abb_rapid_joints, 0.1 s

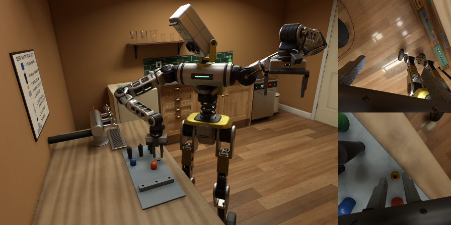R joints 61 50 -95 118 -120 75 55, 329 -181 40, 0 0 -100, -30 95 0, 30. L joints 1 118 19 108 123 -98 26, 331 374 423, 0 0 -100, 0 -100 0, 110. Torso joints 480. Base. Camera 1198 307 641, -85 -40 -34, -41 91 -5
T_ROB_R: MoveAbsJ [60.5,50.2,-94.9,117.6,-120.2,75.3,54.6], vmax, fine, tool0;
T_ROB_R: g_MoveTo 29.5;
T_ROB_L: MoveAbsJ [0.7,118.4,19.3,108.4,123.5,-97.8,25.6], vmax, fine, tool0;
T_ROB_L: g_MoveTo 110.0;
Set_torso [480.2];
Set_base [0.0,0.0,0.0];

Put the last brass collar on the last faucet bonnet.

T_ROB_R: MoveAbsJ [58.9,49.3,-95.5,115.7,-121.9,73.7,54.4], vmax, fine, tool0;
